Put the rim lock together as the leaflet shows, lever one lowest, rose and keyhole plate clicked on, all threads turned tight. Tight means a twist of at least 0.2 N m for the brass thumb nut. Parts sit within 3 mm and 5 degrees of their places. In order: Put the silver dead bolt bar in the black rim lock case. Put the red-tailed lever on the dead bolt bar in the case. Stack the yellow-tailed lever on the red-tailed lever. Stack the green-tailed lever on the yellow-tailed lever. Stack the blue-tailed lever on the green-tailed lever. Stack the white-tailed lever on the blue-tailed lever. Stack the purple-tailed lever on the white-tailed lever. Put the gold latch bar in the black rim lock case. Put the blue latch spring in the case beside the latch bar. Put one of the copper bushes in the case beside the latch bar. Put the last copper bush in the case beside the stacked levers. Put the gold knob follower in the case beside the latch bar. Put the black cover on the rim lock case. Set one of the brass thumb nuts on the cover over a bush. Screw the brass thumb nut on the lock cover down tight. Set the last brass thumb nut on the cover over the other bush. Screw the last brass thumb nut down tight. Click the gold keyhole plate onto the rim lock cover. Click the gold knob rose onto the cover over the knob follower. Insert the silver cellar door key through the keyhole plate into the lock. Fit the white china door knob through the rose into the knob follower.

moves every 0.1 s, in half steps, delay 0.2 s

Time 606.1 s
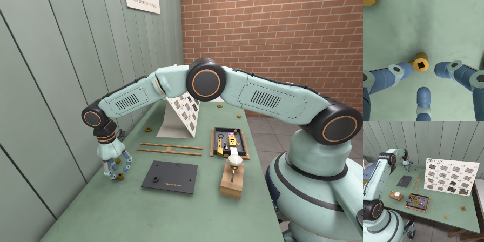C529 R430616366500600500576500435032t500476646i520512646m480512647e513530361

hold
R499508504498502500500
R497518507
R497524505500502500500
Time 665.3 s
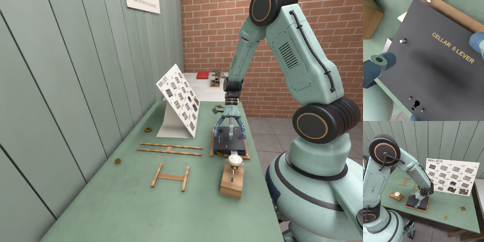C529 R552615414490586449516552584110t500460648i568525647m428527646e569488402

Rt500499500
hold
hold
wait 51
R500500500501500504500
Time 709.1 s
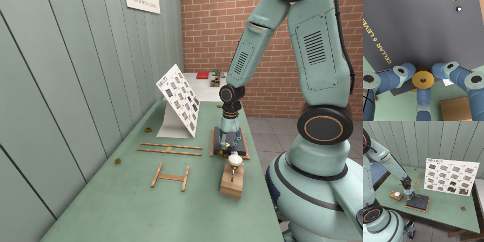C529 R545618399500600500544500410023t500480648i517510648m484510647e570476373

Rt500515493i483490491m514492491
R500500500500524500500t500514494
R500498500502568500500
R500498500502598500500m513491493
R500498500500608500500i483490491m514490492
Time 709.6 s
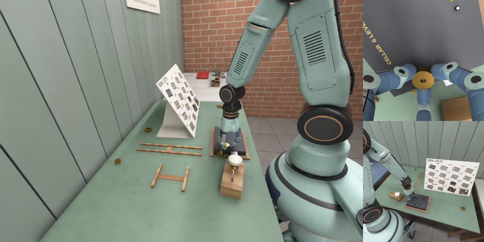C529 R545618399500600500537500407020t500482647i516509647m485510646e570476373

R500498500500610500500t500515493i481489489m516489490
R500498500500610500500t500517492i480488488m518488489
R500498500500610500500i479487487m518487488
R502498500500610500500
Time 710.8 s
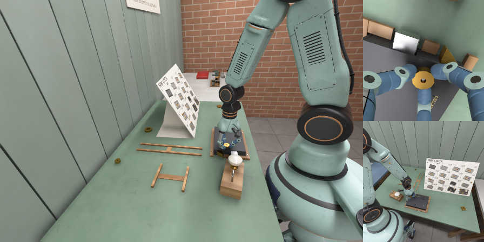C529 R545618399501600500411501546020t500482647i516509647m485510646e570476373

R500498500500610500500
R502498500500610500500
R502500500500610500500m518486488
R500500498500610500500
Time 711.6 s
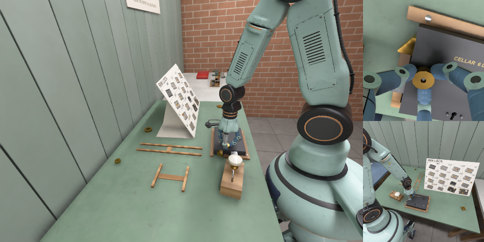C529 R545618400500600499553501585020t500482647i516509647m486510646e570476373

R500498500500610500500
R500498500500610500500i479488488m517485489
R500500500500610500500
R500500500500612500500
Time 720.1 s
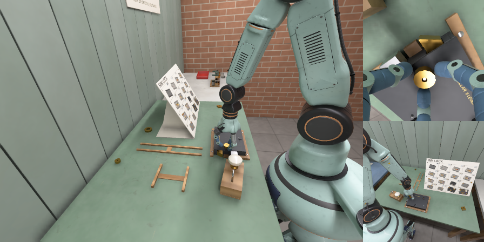C529 R545618399500600500462500593032t500476646i521512647m479513646e570476373

R500500500500498500500
hold
Rt500504500i496498500m503498500
R498500500
R498500500500506500500t500504500i495497500m503498500
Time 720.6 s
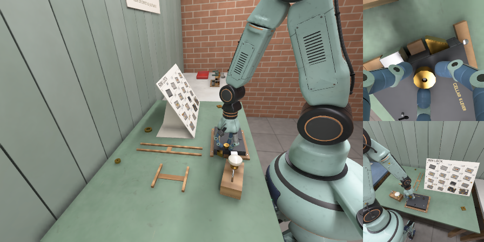C529 R545618399500600500456500590032t500476646i521512647m479513646e570476373

R498500500500536500500t500504501i495497500m503498501
R498500500500568500500t500502501i495497500m503498501
R500502500500584500500t500499500i500500499m504497500
R502502502500586500500t500506497i491498496m507495496
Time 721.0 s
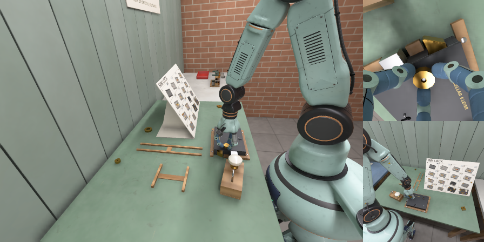C529 R545618399500600500467500594024t500480647i517509647m482511647e570476373

R502502500500586500500t500516492i479492488m517486488
R500500498500582500500t500525486i470485480m525480480
R500500498500552500500t500520489i476487485m519482485
Rt500521489i476486484m520481484
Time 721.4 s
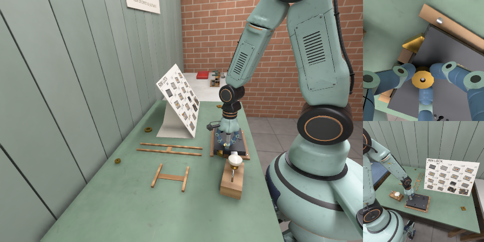C529 R545618400500600500537500593020t500482646i515508646m486512646e569476373

Rt500523488i473484482m522479482
Rt500525486i471483479m525477479
R500498500500504500500m524477479
R500498498500524500500
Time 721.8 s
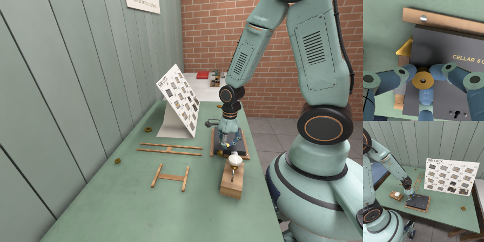C529 R545618400500600500550500586019t500482646i515508646m487512646e569476373

R500500498500540500500m524476479
R500500498500530500500
R500498498
R500498498500502500500
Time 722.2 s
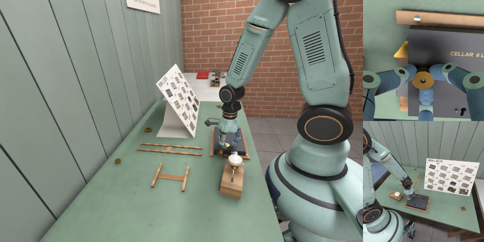C529 R545618400500600500563500577019t500482646i515508646m487512646e569476373

Rm523475479
R500498498500504500500
R500500498500524500500
R500500498500540500500m522474479
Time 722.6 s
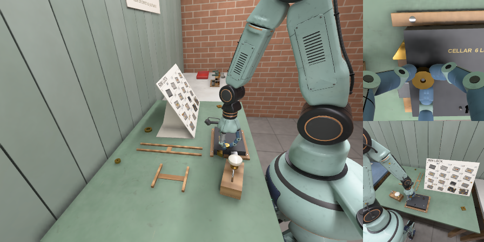C529 R545618400500600500567500574019t500482646i515508646m487512646e569476373

R500498498500530500500
hold
Ri470485479m520472479
hold
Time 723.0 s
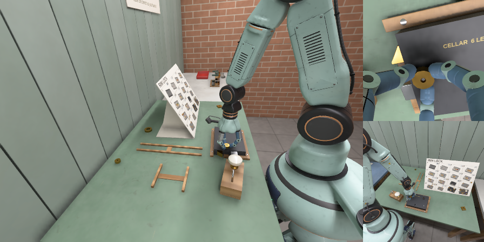C529 R545618400500600500581500559019t500482646i516507646m488512645e570476373

R498498500500504500500
R498500500500524500500i470486479
R498500498500542500500
R498498498500532500500t501526485i470487480m519471479
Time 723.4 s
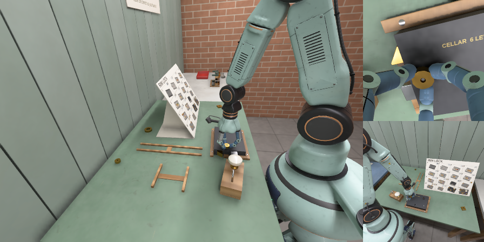C529 R545618400500600500581500558019t500482646i515507646m488512645e570476373

hold
Rt501526485i470489481m518468479
hold
R498500500500504500500
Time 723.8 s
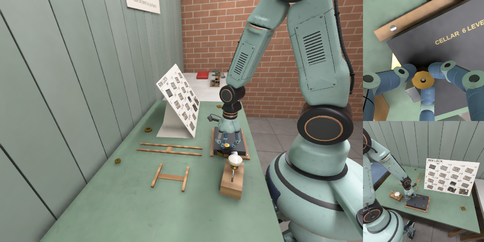C529 R545618399500600500591500541019t500482646i516506646m488513645e570476373

R498500500500524500500
R498498500500542500500t501526485i470490481m517467478
R498498500500532500500t501527484i469491481m517466478
R500500498t501527484m521471478
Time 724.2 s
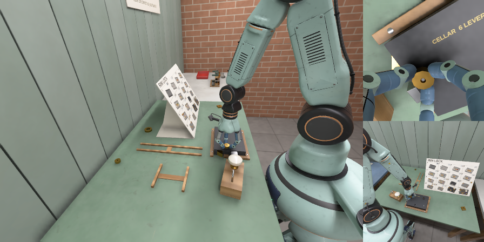C529 R545618400500600500595500530019t500482646i516505646m488513646e569476373

Rt501526484i469492480m525476478
Rt501525484
R500498498500504500500t501525485m525477478
R500498498500524500500
R500500498500542500500
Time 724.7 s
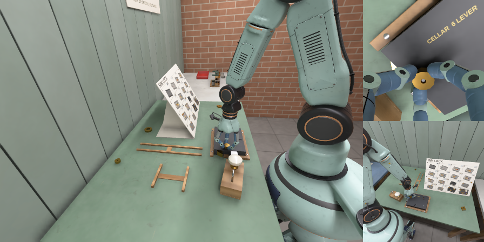C529 R545618400500600500598500521019t500483646i516505646m482505646e569476373

R500498498498532500500
Rt501524486i467492480m525476478
R500500500500504500500
hold
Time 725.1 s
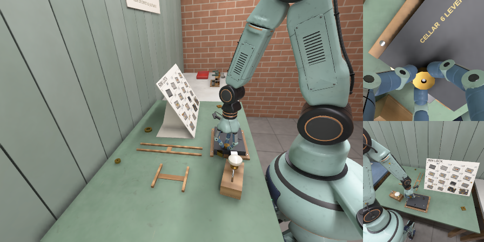C529 R545618400500600500600500501019t500483646i516504646m482506646e569476373

hold
R500498498500524500500t501524486i466493479m525477478
R500498498500544500500
R500500500500534500500
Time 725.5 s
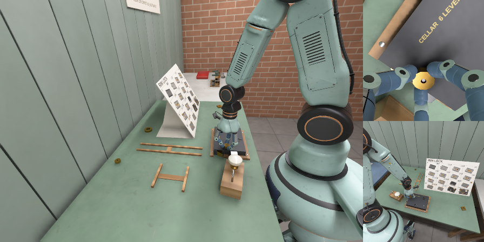C529 R545618400500600500600500499019t500483646i516504646m483506646e569476373

Rt501521487i465494478m527490483
R509498492t500517490i469490479m522504491
Ri472490480
Rt500512493i479491486m516500492
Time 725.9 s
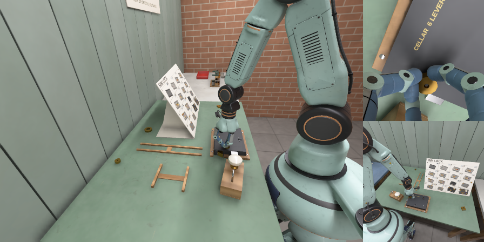C529 R544618401499600501598501479010t500490643i511507645m490489638e569476373

Rt500504498i492497496m506501498
Rt500499500i501501500m499500500
Rt500497500i502502500m497502500
Rt500497499i502504499m496504500
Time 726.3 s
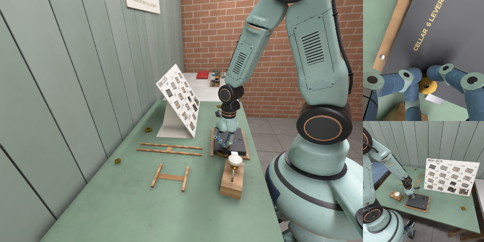C529 R544618401499600500598501479012t500488644i513506646m489489638e569476373

Rt500492501i506508500m491511505
Rt500490502i506508500m490518508
Rt500491502i506507500m489520508
R502502500500500500500t500496501i502501500m490518506
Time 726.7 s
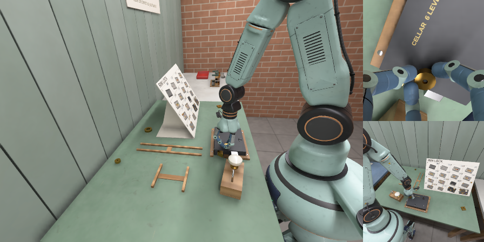C529 R545618399500600500598500479024t500481645i519511646m483494640e570476373

Rm498510502
R500500500500494500500m502503500
R500500500500464500500m504500499
R500500500500430500500
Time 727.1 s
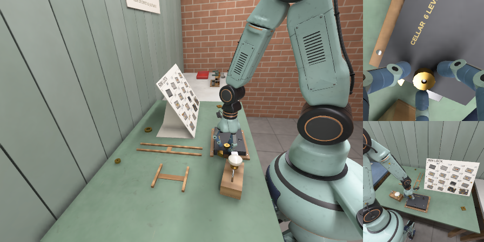C529 R545618399500600500598500480039t500474646i523514646m474514647e569476373

R500500500500414500500
R498500502500410500500m505502500
R500500502500410500500m502501500
R500500500500416500500
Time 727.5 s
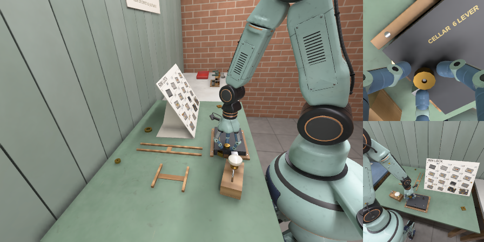C529 R545618399500600500595500530037t500474646i523514646m476513646e570476373

R500500500500448500500
R500500500500480500500
hold
Rt500504500i497498500m504497500
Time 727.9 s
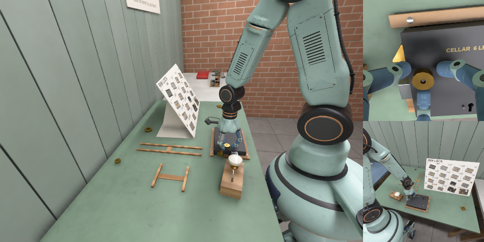C529 R545618399500600500571500571036t500474646i523514646m478513646e569476373

hold
Rt500504500m504497500
Rt500504500i497498500m504498500
Rt500504500m504498500
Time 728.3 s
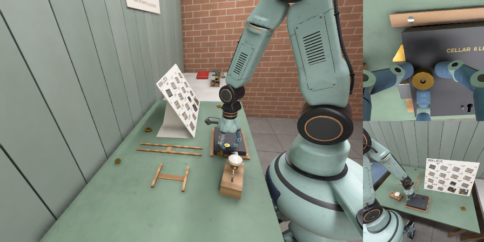C529 R545618399500600500570500571029t500478646i520512646m481511647e569476373

Rt500504501i497498501m501500500
Rt500499500i497498500
Ri496498501m499500500
Ri495497500
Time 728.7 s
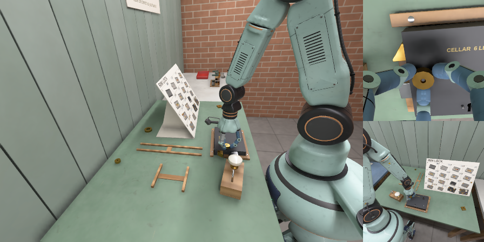C529 R545618399500600500570500571024t500481647i518510647m482510647e570476373

Rt500511496i489493494m512493494
Rt500520491i479487486m524486486
Rt500522489i475485481m528484482
Rt500517491i479489486m523487486
hold
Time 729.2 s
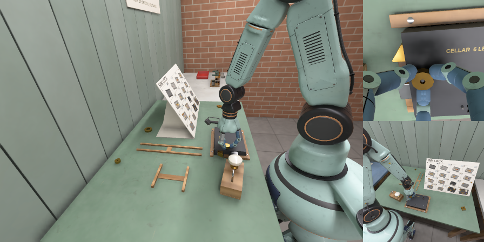C529 R545618399500600500570500571019t500483646i515507646m483510646e569476373

Ri479490487
Rm522486486
hold
R500500500500504500500
R500500500500526500500
R498500500500548500500
R498500500500558500500t500519490i475490484m524483483
R498498500500558500500t500521488i471490481m525480481
